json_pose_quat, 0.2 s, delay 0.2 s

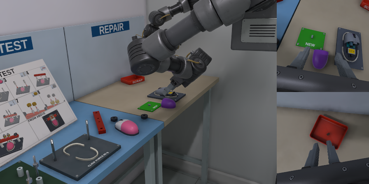R 711 -281 111, 41 10 -91, 23 -97 0, 20. L 412 0 81, 68 -8 -73, -12 -99 0, 65. Base. Camera 5 1054 474, 45 -83 -33, -89 -46 -5
{"right": {"position": [0.711, -0.281, 0.111], "rotation": [0.026, -0.970, -0.112, -0.215], "gripper": 0.020}, "left": {"position": [0.412, 0.000, 0.081], "rotation": [0.023, 0.928, -0.056, 0.367], "gripper": 0.065}, "base": [0.000, 0.000, 0.000]}

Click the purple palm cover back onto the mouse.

{"left": {"position": [0.412, -0.001, 0.054], "rotation": [0.024, 0.928, -0.060, 0.366]}}
